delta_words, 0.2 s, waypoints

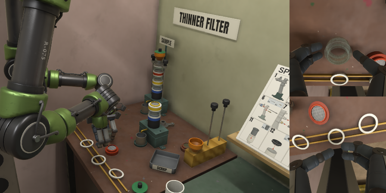R -145 601 850, 0 100 0, 48 0 -88, 14, tips 0 -16 130, 12 15 130, -12 15 131. L -129 670 1031, 0 100 0, 48 0 -87, 64, tips 0 41 140, 12 -40 141, -12 -40 141. Base. Camera 695, 2 42 91, 100 -5 0

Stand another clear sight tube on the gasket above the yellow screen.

R close 1t500501499i500500500m500500499 L down 6 tipaway 0 close 1t500500500i500500500m500500499
